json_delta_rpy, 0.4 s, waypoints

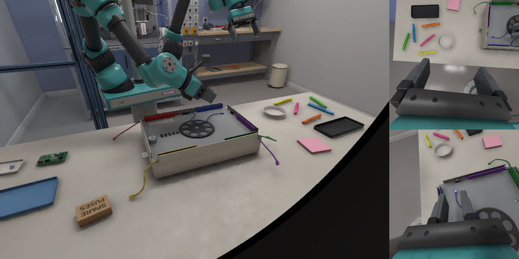R 689 56 144, 23 79 -56, 96 -27 1, 28. L 555 327 317, 61 -2 -79, -25 -95 -17, 94. Camera 1254 -341 422, -74 43 -52, 51 86 -1

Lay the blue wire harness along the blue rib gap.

{"right": {"position": {"x": 14.5, "y": 55.7, "z": -60.5}, "rotation": {"roll": 0.1, "pitch": -0.2, "yaw": 3.8}}, "left": {"position": {"x": -0.1, "y": 0.2, "z": 0.1}}}
